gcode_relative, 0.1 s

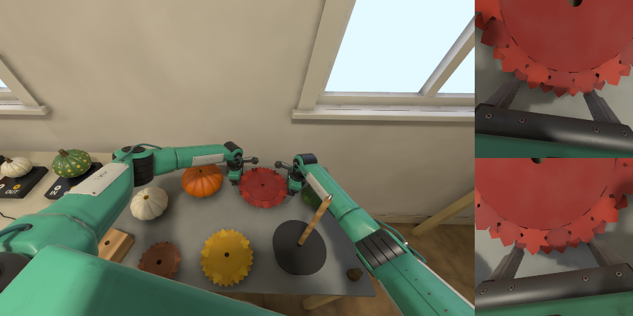R 686 -80 30, -2 17 -99, 100 4 -2, 100. L 680 147 32, 2 -16 -99, -100 -6 -1, 100. Base. Camera 136 20 792, 67 17 -72, 24 -97 0

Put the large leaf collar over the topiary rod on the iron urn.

T1 G91 G1 X-4.5 Y-2.1 Z22.0 A0.0 B0.0 C0.0 S99.0
T2 G91 G1 X-4.7 Y-1.1 Z21.4 A0.0 B0.0 C0.0 S99.1
